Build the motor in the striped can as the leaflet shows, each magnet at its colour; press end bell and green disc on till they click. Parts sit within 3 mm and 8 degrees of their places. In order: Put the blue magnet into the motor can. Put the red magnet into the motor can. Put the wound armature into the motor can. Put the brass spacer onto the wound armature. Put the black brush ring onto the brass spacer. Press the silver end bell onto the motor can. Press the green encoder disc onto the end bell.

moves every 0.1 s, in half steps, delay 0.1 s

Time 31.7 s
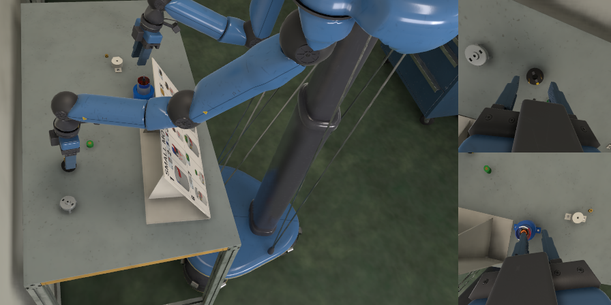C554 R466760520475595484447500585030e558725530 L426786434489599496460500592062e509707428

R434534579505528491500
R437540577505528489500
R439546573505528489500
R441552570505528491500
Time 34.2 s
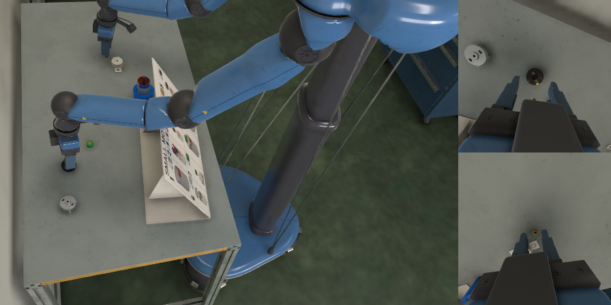C554 R433792559491600500499500600030e513710542 L426786434489599496460500592062e509707428

R500520500
R500514500
hold
hold
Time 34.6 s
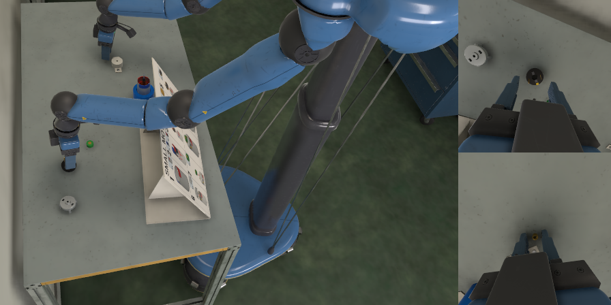C554 R433797559491600500499500600030e510708542 L425786434489599496460500592062e509707428

R502500500500502500470
R502500500
hold
hold
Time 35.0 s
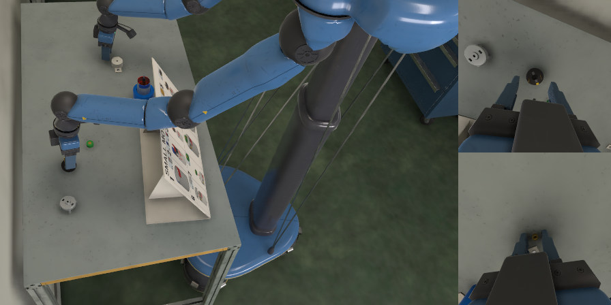C554 R433797559491600500500500600026e510708542 L426786434489599496460500592062e509707428

hold
hold
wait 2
R502474498500496500500
R505446493500492500500
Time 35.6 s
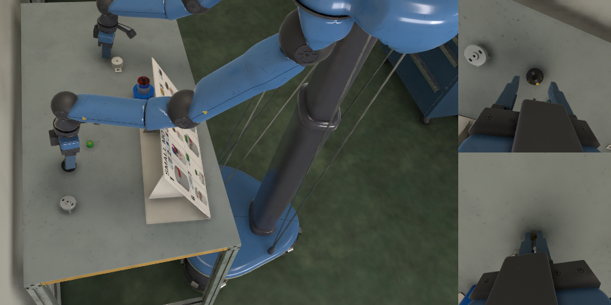C554 R433797559491600500500500600011e511708542 L426786434489599496460500592062e509707428

R519430477500488500500
R533422461500486500500
R544426448500484500500
R549436441500482500500
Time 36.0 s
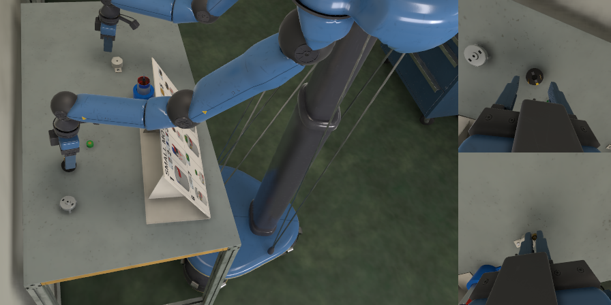C554 R437783554491600500492500600011e520715539 L425786434489599496460500592062e509707428

R554446434500482498500
R557454430498484498500
R557460430498484498500
R559464428500482500500
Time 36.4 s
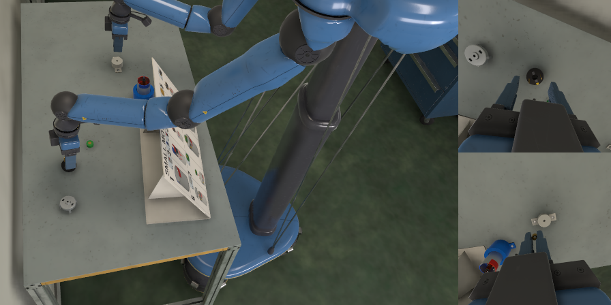C554 R449770540491600498479500598011e533721533 L426786434489599496460500592062e509707428

R561468426500482500500
R563472423500484498500
R563478423498484498500
R561484426498484500500
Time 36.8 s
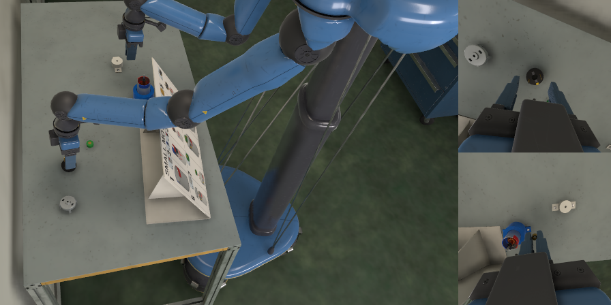C554 R462763524491600498467499594011e544724529 L426786434489599496460500592062e509707428

R547490441500486500500
R531496462500492498500
R516498482498496498500
hold
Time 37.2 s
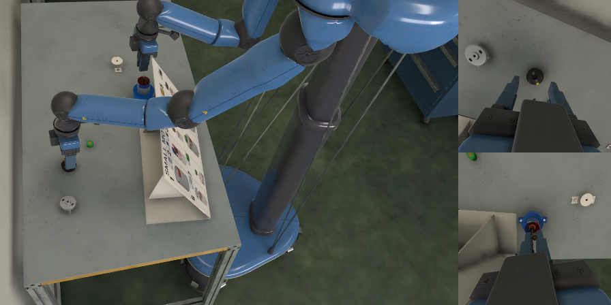C554 R472761512492600497458499591011e552725528 L426786434489599496460500592062e509707428

R500500500
hold
hold
hold
R502500498
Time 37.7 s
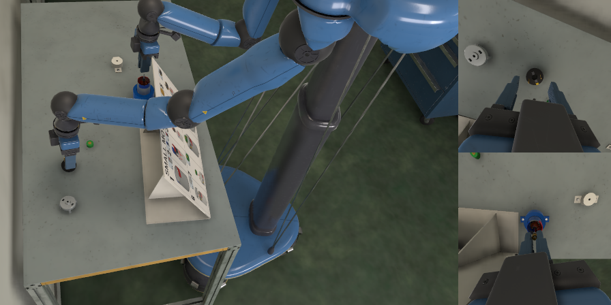C554 R473761511492600496457500590011e553725528 L425786434489599496460500592062e509707428

hold
hold
R500498500
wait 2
R502506500
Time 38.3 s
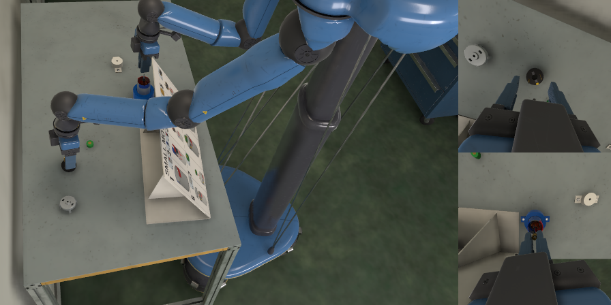C554 R473761511492600496457500590011e553725528 L426786434489599496460500592062e509707428

R502514500502500500500
R502520502
R502520502
R502516500
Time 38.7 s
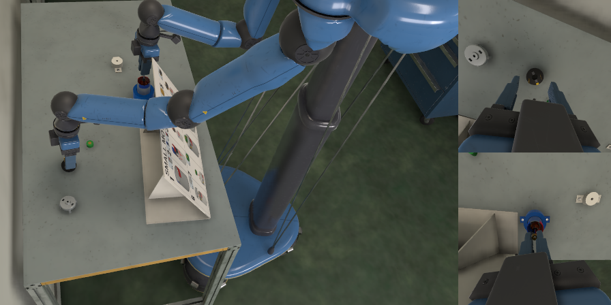C554 R473764511492600497457500590011e553725528 L426786434489599496460500592062e509707428

R502512500
R500508500
R500506500
hold
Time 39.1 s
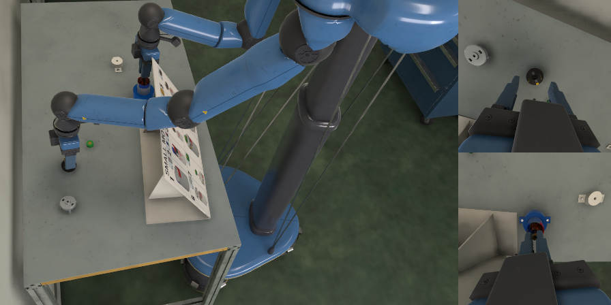C554 R473767511492600497457500590011e554725528 L426786434489599496460500592062e509707428

hold
hold
R500506500 L498512500500498500500
R500512500 L498524502
R500516500 L498528502500498500500
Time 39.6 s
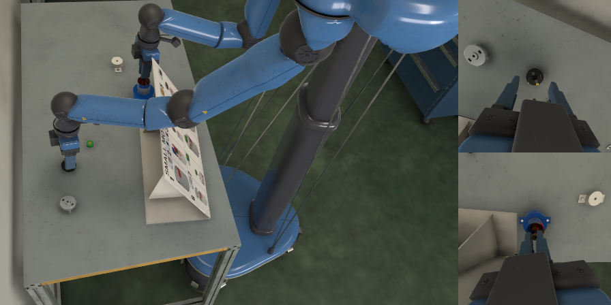C554 R473767511492600497457500590011e555725528 L425787434489599495459500591062e508707428

R500518500 L498528500
R500516500 L500526500
R500510500500500500517 L500524500
L502518500
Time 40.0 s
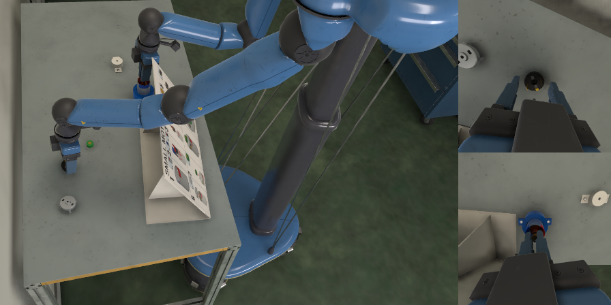C554 R473771511492600497457500590011e555725529 L425793435490599495459500591062e505704429

L500510500
L500504500
hold
L502500500500500500460
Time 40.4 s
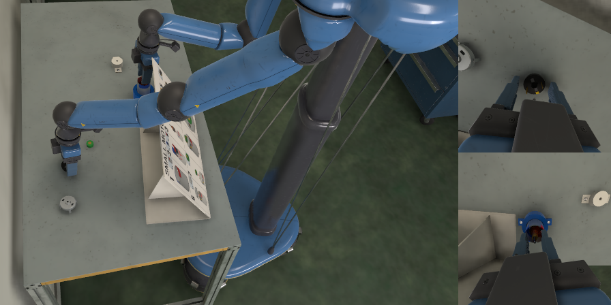C554 R473772511492600497457500590028e555725529 L425796435489599495459500591062e503702429

L500500500500500500460
L500500500500500500460
hold
L500500500500500500460
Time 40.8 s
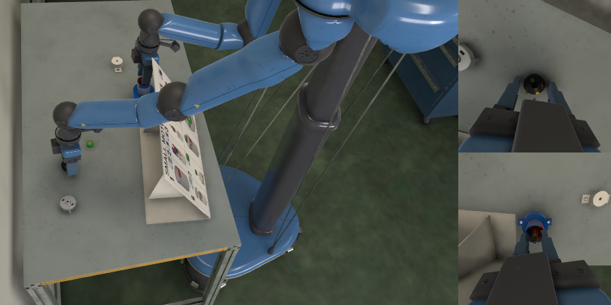C554 R473772511492600497457500590028e555725529 L425796434489599495459500591051e503702429

L500500500500500500460
L500500500500500500490
L500500500500500500490
R500496500 L500500500500500500490
R500472502
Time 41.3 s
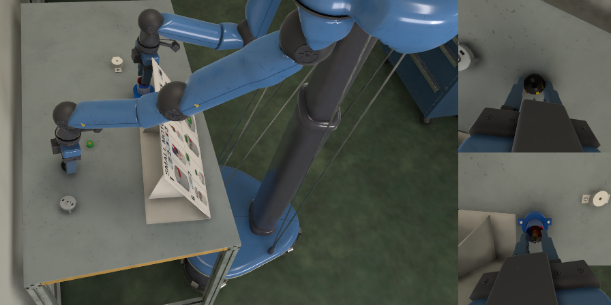C554 R473772511492600497457500590028e555725529 L425796435489599495459500591043e502702429

R500448502500502500500
R502452504500504500500
R507470511500506500500
R516482526502510498500
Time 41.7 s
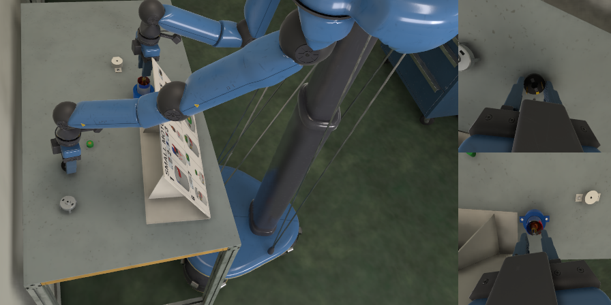C554 R474763511492600497459500591028e554725528 L425796435489599495459500591043e502702429

R524488543501514496500
R533500566501518496500
R543514585501524496500
R546522591501526496500
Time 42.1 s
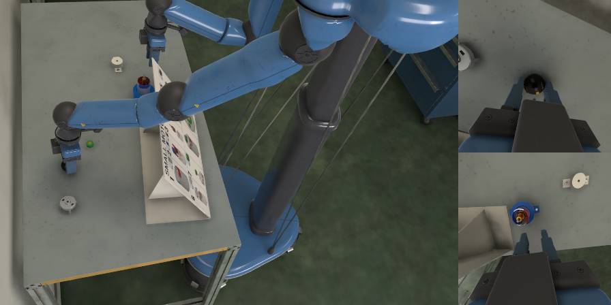C554 R480761523494600498471500596028e558726530 L425796434490599495459500591043e502702429

R546526591501526494500
R546530591501528494500
R546532587501526494500
R535524568501520496500
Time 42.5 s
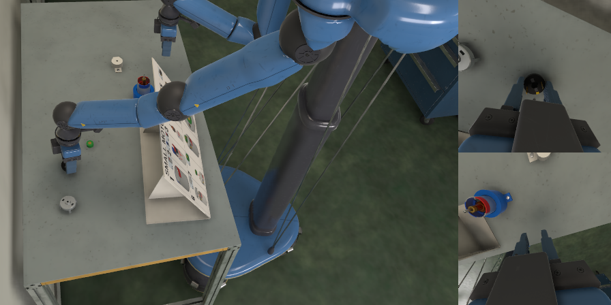C554 R490767544498600499491501600028e567726529 L425796435490599495459500591043e502702429

R524514545502514498500
R511506523
hold
R500500500
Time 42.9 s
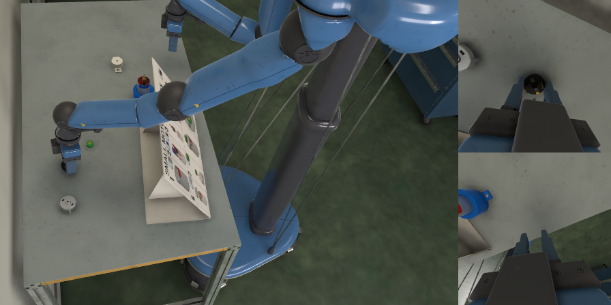C554 R494770552499600500500500600028e570725528 L425796435489599495459500591043e502702429

hold
L502496500
L502478504501504496500
L504458512505506491500
L508440531505510489500
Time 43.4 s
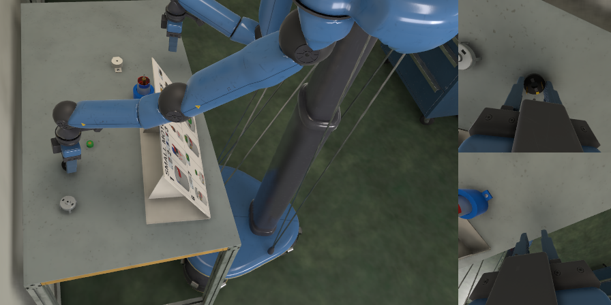C554 R494770552500600500500500600028e570725528 L425794435491599496460500592043e504703429

L515430553505514489500
L527434569503512492500
L538442578501510496500
L549450578500512498500
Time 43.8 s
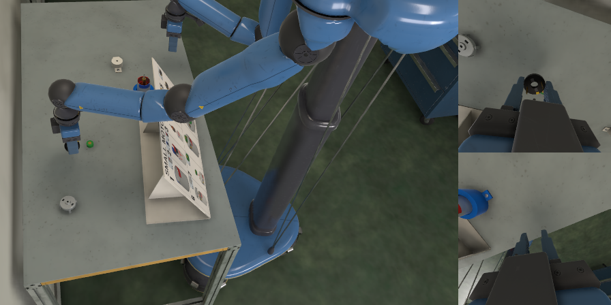C554 R494770552500600500500500600028e570725528 L429780445497600500468499595043e508706432

L554454578499514496500
L556458577501514496500
L556458577501514494500
L557458579501518492500
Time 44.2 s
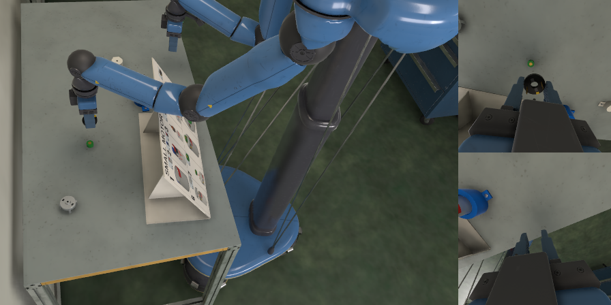C554 R494770552500600500500500600028e570725528 L440770463499600500477500597043e516711438

L555458582503522490500
L551462582503526490500
L549466580501528492500
L544476571500532498500
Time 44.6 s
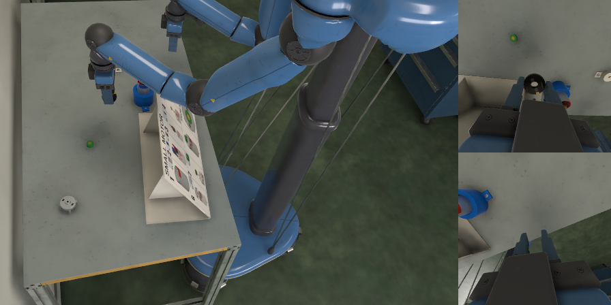C554 R494770552500600500500500600028e570725528 L452761480506600501494500600043e520711444

L539486564500532502500
L549492564501526504500
L561496567501516506500
L561510569504510514500
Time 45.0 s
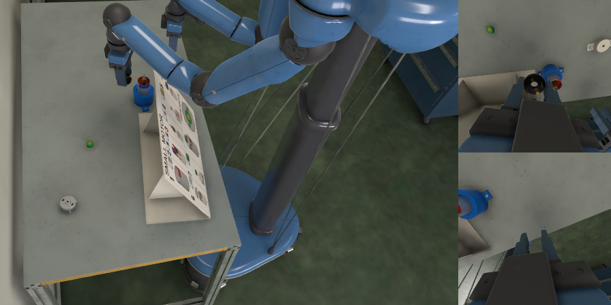C554 R494770552500600500500500600028e570725528 L462757496505600499516500599043e523711451

L551524566505508522500
L532526546505504520500
L513518524506504513500
L501510510503502508500
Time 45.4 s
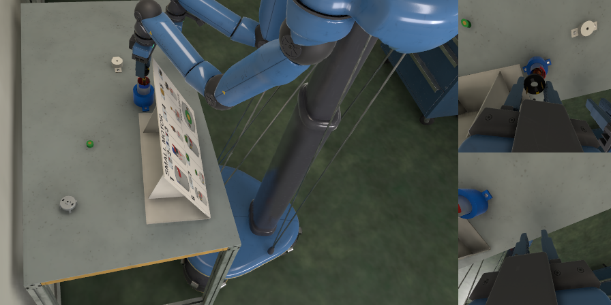C554 R494770552499600500500500600028e570725528 L473761509492600501522501598043e533715453

L500504502
hold
hold
L500506500
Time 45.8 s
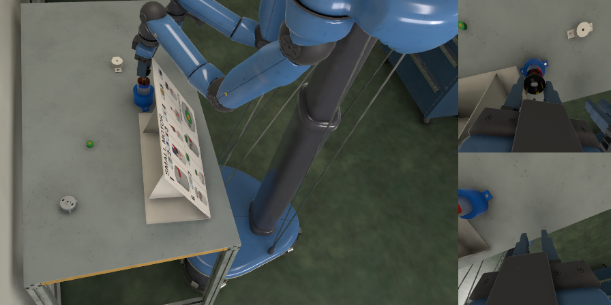C554 R494770552500600500500500600028e570725528 L473762511489599503523500597043e535716452

L500514500502498500500
L500522500
L500528498
L500532498
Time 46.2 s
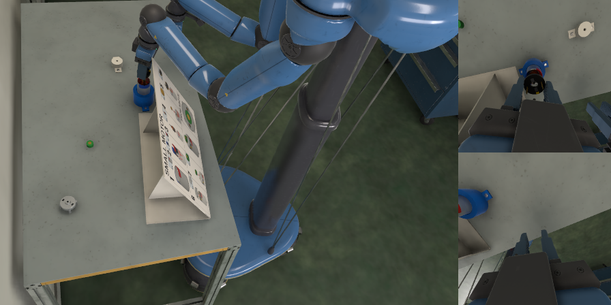C554 R494770552499600500500500600028e570725528 L473765511489599503522499598043e535716452

L500530500
L500522502
L500514500
L500508500
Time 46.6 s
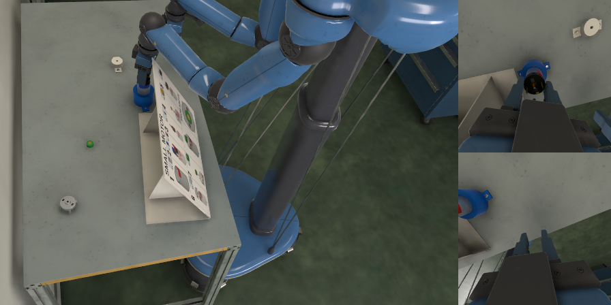C554 R494770552500600500500500600028e570725528 L473771511489599503522499598043e535716451

L500504500
L500502500
hold
hold
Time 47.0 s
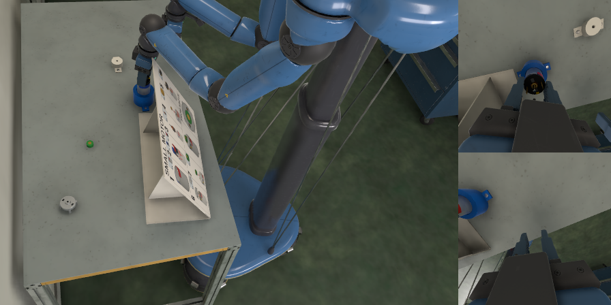C554 R494770552499600500500500600028e570725528 L473773511489599503522499598043e535716451

L500502500
L500502500500500500519
L500502500
hold
hold
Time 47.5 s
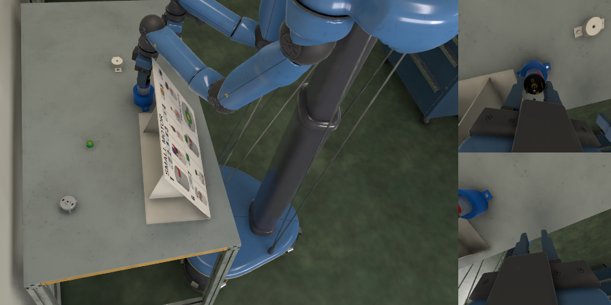C554 R494770552499600500500500600028e570725528 L473773511489599503522499598043e535716451

hold
hold
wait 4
L500494500
L500466500
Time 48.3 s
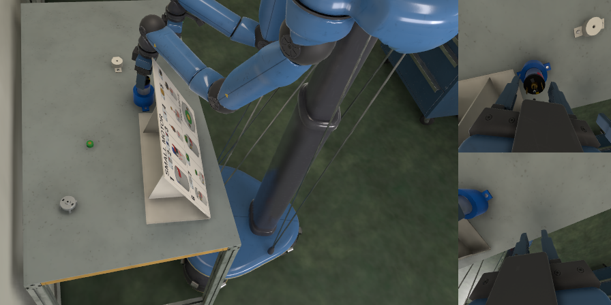C554 R494770552499600500500500600028e570725528 L473773511489599503522499598062e535716451

L498434498500502500500
L488412487498510500500
L477406475498518498500
L458418459499520496500
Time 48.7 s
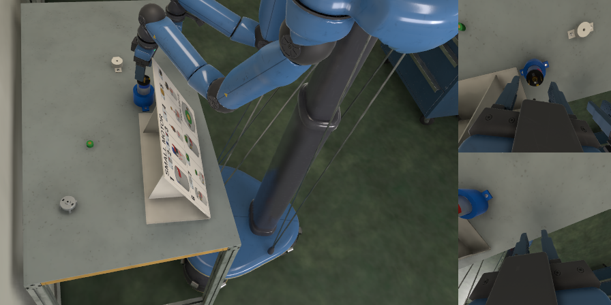C554 R494770552499600500500500600028e570725528 L472761510489599503526500597062e534716452

L440436443499520496500
L427454433498518498500
L422472427498518498500
L420484428498520498500
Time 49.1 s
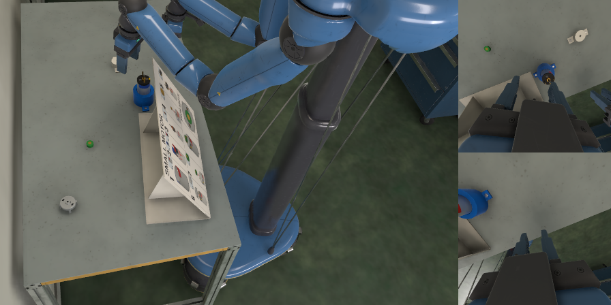C554 R494770552499600500500500600028e570725528 L460746498492600504540499592062e526713450

L420492426498520498500
L423500423498518498500
L427506421498518500500
L435512416498520500500
